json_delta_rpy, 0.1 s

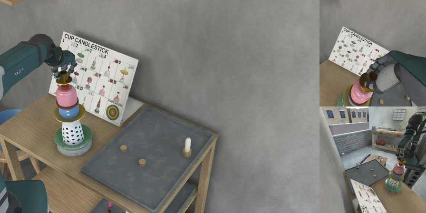R 195 469 348, -22 19 -96, 65 76 1, 18, tips 15 32 123, 25 62 124, 6 69 125. Base. Camera 422 -650 1121, 8 76 -64, 100 -9 3

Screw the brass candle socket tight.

{"arm": {"grip": 0.03}}
